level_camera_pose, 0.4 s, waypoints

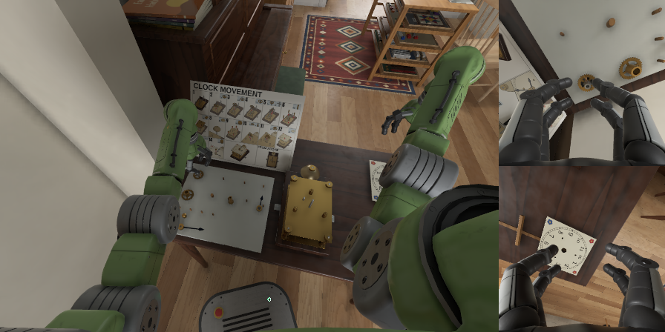R 486 538 472, 0 100 0, -21 0 98, 69, tips 18 -43 146, 18 43 147, -18 43 147, -18 -43 147. L -193 673 467, 1 100 -1, -63 0 -78, 29, tips 18 22 147, 18 -22 146, -18 -22 147, -18 22 147. Base. Camera 742, 0 82 57, 100 0 0
R621634368500600500479500598069t500500500i500500500m500500500r500500500 L452668367501600499437500422029t500500500i500500500m500500500r500500500 B500500500

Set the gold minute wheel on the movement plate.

L445672367500600500461500408028
